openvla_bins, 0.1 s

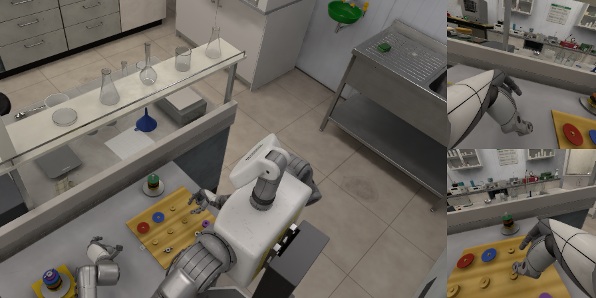R -143 260 1674, -73 57 38, -27 -74 61, 18, tips 15 26 134, 16 74 135, 6 47 80, -11 44 71. L -465 380 1506, 16 -1 99, 92 35 -15, 45, tips 12 -9 134, 16 -93 136, 7 -47 81, -11 -43 72. Camera 1523, 13 -66 -74

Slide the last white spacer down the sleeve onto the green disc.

140 142 123 129 126 125 44 127 126 128 128 130 129 128 128 129 128 128 129 128 128 128 128 128 128 109 128 128 128 128 128 128 128 128 128 128 128 128
